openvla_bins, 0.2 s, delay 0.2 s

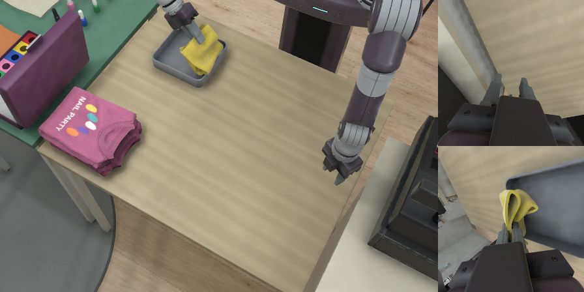R -66 -344 1533, 54 65 53, -67 -4 74, 10. L 309 72 1275, 0 48 88, -51 -76 42, 41. Base. Camera 1300, 0 -48 -88

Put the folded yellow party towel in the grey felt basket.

119 127 136 130 126 128 15 128 128 128 128 128 128 110 128 128 128
